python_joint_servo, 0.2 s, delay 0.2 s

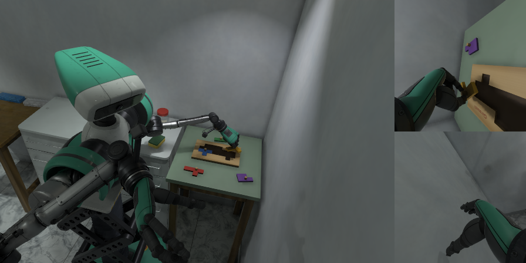R joints 39 103 10 135 -132 96 -33, 405 -413 651, 97 -11 -23, -9 -99 8, 96, tips 15 -12 123, 21 106 124, 4 106 125, -13 107 122, -28 104 102. L joints 6 36 21 84 54 -57 -74, 501 539 87, 32 41 -86, -79 61 0, 2, tips 15 -34 124, 16 -58 125, 7 -44 67, -10 -40 59, -21 -39 54. Torso joints 300. Base. Camera 431 -704 1097, -9 79 -61, 98 18 8
right.servo_j([0.676, 1.799, 0.167, 2.354, -2.308, 1.677, -0.569])
right.gripper.move(0.096)
right.move_thumb(0.015, -0.012, 0.123)
right.move_index(0.021, 0.106, 0.124)
right.move_middle(0.004, 0.106, 0.125)
right.move_ring(-0.013, 0.107, 0.122)
right.move_little(-0.028, 0.104, 0.102)
left.servo_j([0.103, 0.628, 0.375, 1.472, 0.936, -0.999, -1.293])
left.gripper.move(0.002)
left.move_thumb(0.015, -0.034, 0.124)
left.move_index(0.016, -0.058, 0.125)
left.move_middle(0.007, -0.044, 0.067)
left.move_ring(-0.010, -0.040, 0.059)
left.move_little(-0.021, -0.039, 0.054)
torso.move(0.300)
base.move(0.000, 0.000, 0.000)

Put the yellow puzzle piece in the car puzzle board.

right.servo_j([0.673, 1.801, 0.170, 2.353, -2.307, 1.676, -0.568])
left.servo_j([0.049, 0.776, 0.492, 1.251, 1.436, -1.331, -2.002])
left.gripper.move(0.000)
left.move_thumb(0.016, -0.043, 0.121)
left.move_index(0.017, -0.049, 0.122)
left.move_middle(0.007, -0.044, 0.063)
left.move_ring(-0.010, -0.041, 0.057)
left.move_little(-0.021, -0.040, 0.052)
